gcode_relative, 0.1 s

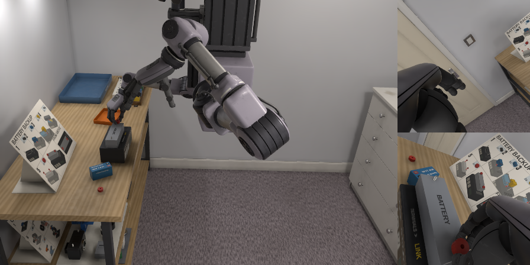R 487 -490 152, 0 -1 -100, 72 69 -1, 15, tips 15 32 124, 22 64 125, 5 61 124, -12 43 56, -28 40 51. L 220 311 642, 0 0 -100, -100 0 0, 96, tips 15 12 123, 26 -105 124, 5 -106 125, -16 -106 122, -40 -102 103. Base. Camera 111 1266 1099, -2 -87 -50, -100 1 4

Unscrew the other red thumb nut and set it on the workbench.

T1 G91 G1 X0.1 Y-0.2 Z-0.3 A0.0 B0.0 C11.4 S0.4
T1 M100 (thumb) -0.5 -1.9 1.0
T1 M100 (index) 0.0 1.6 0.6
